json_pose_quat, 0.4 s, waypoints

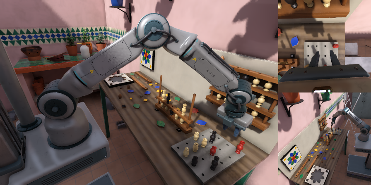R 642 -347 126, 33 -1 -94, -3 -100 0, 35. Base. Camera 48 -505 564, 50 73 -48, 83 -56 1
{"arm": {"position": [0.642, -0.347, 0.126], "rotation": [0.002, 0.986, -0.016, 0.169], "gripper": 0.035}, "base": [0.000, 0.000, 0.000]}

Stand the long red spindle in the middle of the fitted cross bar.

{"arm": {"position": [0.666, -0.398, 0.109], "rotation": [0.009, 0.984, -0.058, 0.169]}}
